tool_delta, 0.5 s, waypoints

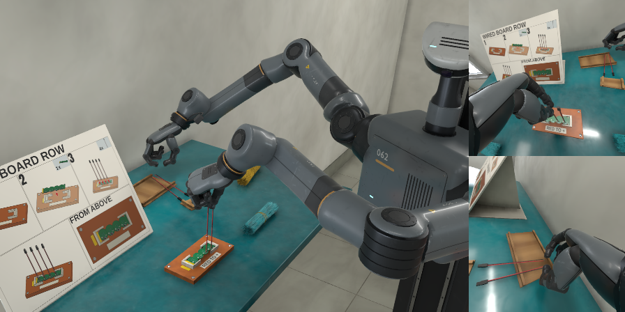R -186 709 1423, 2 97 -25, -97 -5 -25, 5, tips 17 31 108, 25 62 109, 6 44 75, -13 41 67. L -28 607 1039, 9 95 30, 100 -8 -4, 0, tips 17 -39 123, 24 -53 125, 6 -45 63, -14 -43 56. Camera 764, 2 42 91, 100 -5 0

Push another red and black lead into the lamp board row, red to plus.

R500501500500500500501t501500499i500500500m500500500r500499499 L499500504500500500500t503491497i499509496m500501500r500500500
